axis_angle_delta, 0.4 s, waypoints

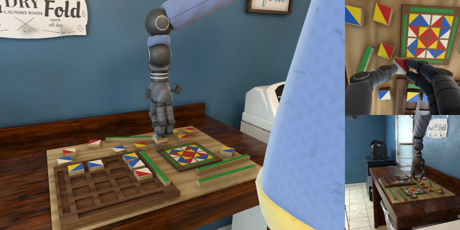R 741 -205 991, -1 0 -100, -97 25 0, 19, tips 0 -22 176, 15 20 178, -15 19 178. Base. Camera 76 325 1310, 72 -63 -29, -66 -75 1

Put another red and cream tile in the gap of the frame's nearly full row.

position: -0.1 14.1 0.0; rotation: 0.98 -0.16 0.11 0.2; gripper: 0.4; thumb: 0.0 0.7 -0.3; index: 0.0 -0.5 -0.2; middle: 0.0 -0.6 -0.3
base: 0.0 0.0 0.0
